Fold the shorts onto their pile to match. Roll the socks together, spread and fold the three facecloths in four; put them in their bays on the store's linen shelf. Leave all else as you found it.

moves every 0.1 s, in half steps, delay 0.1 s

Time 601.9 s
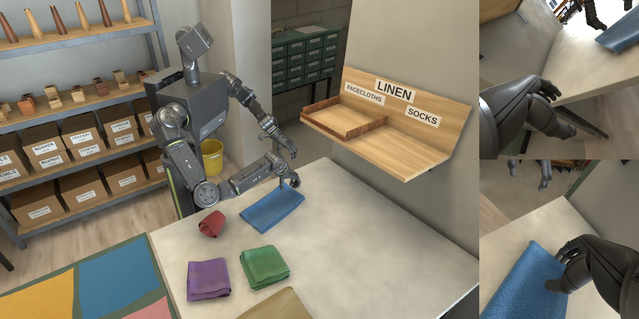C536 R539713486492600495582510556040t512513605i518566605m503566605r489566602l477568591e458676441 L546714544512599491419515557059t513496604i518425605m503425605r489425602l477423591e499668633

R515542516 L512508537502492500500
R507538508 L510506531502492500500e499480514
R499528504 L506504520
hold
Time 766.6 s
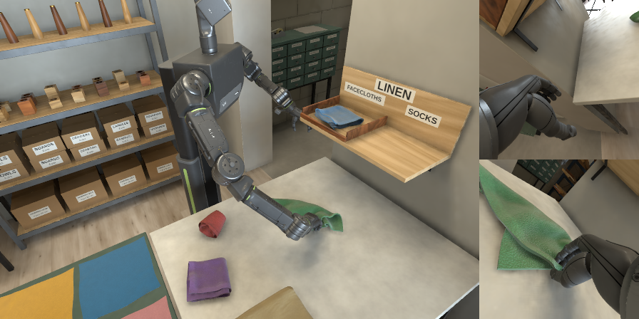C536 R552723434516597517558477578007t513532602i517551605m503552604r490549602l477551592e480643433 L567688563512599494411514543060t513497604i518424605m503425605r489424602l477423591e508634643

R497502503i500496499m500498500
Rt500504499i500495499m500498500r500498500l500498500
R498504502
R498504502t500505499m500498500
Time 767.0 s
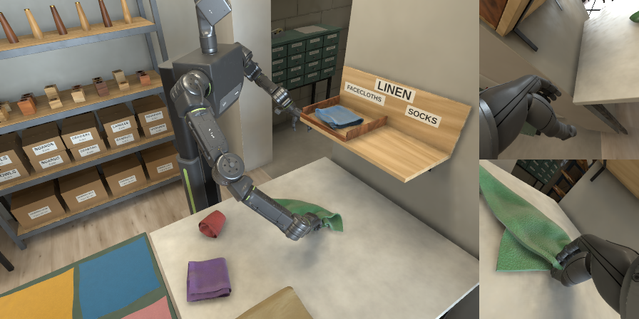C536 R552723434517597517558476578004t514534602i517550605m503551604r490547602l477549592e480644433 L567688563512599494411514543060t513497604i518424605m503425605r489424602l477423591e508634643

Ri500495499r500499500l500499500
Rr500499500
Rt500506498i500495499m500497500r500498500l500499500
Rl500498500
Ri500494498m500497499
Rt500507498r500499500
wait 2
R496496501
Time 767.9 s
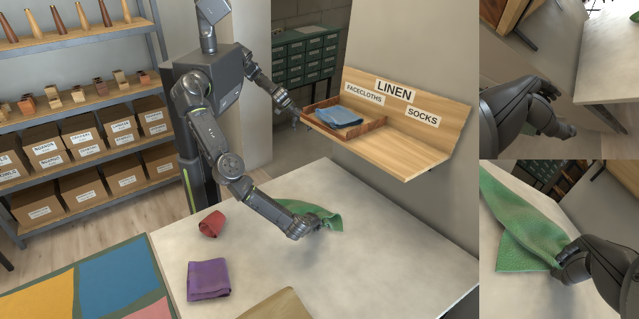C536 R552723434517597517558476578002t514534603i517549605m503549605r490544602l476546592e480644434 L567688563512599494411514543060t513497604i518424605m503425605r489424602l477423591e508634643

R497486503
R498474508
R500464510m500497499
R499458512502500500500
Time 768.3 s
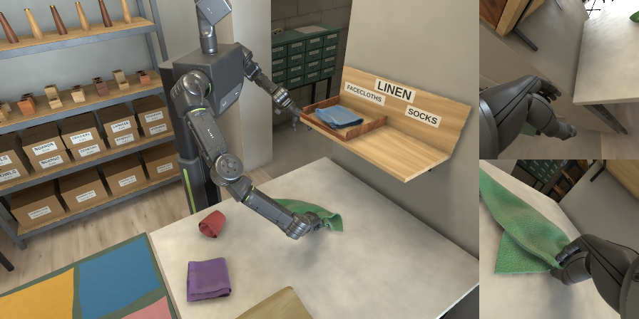C536 R552721435517597517558476578002t514534603i518549605m503549605r490544602l476546592e476643430 L567688563512599494411513543060t513497604i518424605m503425605r489424602l477423591e508634643

R499458514
R500458516t500507497
R502460517502500502500
R504460519502498502500
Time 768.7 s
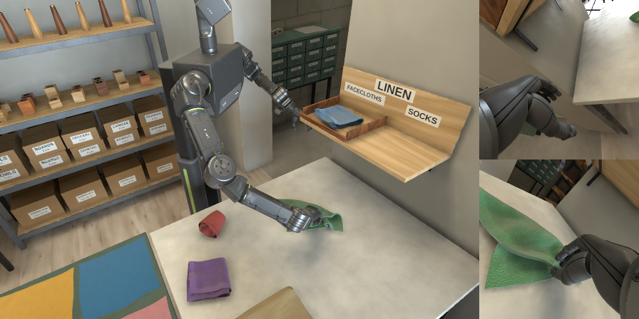C536 R552715437517597517558476578002t514534603i518549605m503549605r490544602l476546592e472640426 L567688563512599494411514543060t513497604i518424605m503425605r489424602l477423591e508634643

R505460522503498503500
R505460522
R505462522
R505468522502500502500
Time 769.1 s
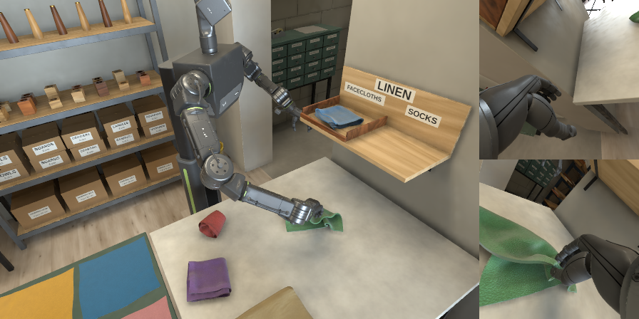C536 R553709440515597519558476578002t514534603i518549605m503549605r490544602l476546592e471637424 L567688563512599494411514543060t513497604i518424605m503425605r489424602l477423591e508634643

R502476517e504486491
R502486511e505488495
hold
hold
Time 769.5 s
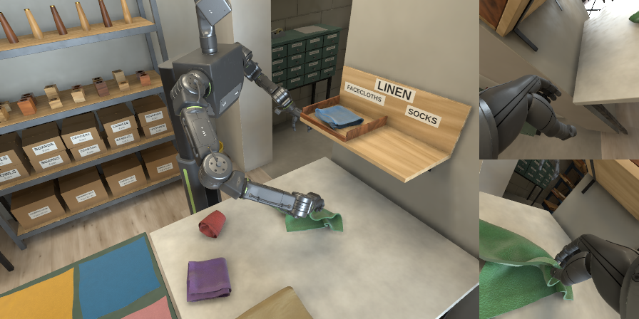C536 R554705443514597519558477578002t514534603i518549605m503549605r490544602l476546592e471635423 L567688563512599494411514543060t513497604i518424605m503425605r489424602l477423591e508634643

hold
hold
R500486510
R502472519
R506456530
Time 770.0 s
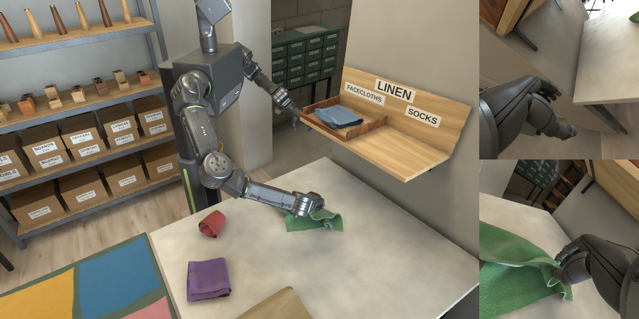C536 R554705443514597519558476578002t514534603i518549605m503549605r490544602l476546592e471635422 L567688563512599494411514543060t513497604i518424605m503425605r489424602l477423591e508634643

R508448537
R511444543502500498500
R510448547
R512452548
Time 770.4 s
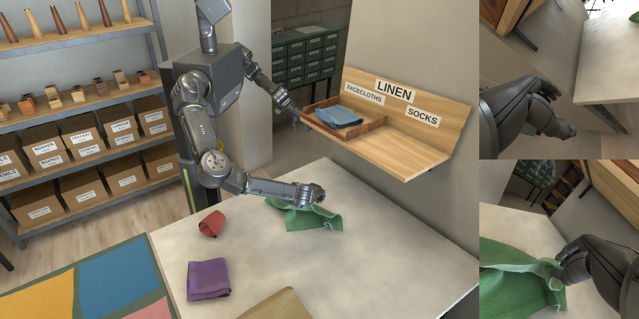C536 R556696449514597519558476578002t514534603i518549605m503549605r490544602l476546592e470631420 L567688563512599494411514543060t513497604i518424605m503425605r489424602l477423591e508634643

R512460550
R514468550e517484498
R513476552
R513484554
